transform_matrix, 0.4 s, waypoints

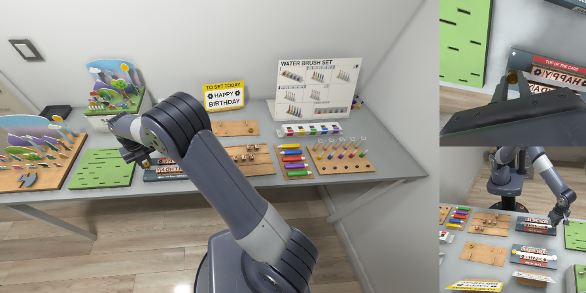R 442 422 60, 0 0 -100, 51 -86 0, 23. Base. Camera 16 150 685, 62 -5 -78, -7 -100 0
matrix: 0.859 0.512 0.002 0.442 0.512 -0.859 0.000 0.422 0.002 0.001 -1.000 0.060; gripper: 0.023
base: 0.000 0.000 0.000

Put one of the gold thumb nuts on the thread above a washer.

matrix: 0.859 0.511 0.002 0.442 0.511 -0.859 0.000 0.422 0.002 0.002 -1.000 0.057; gripper: 0.000
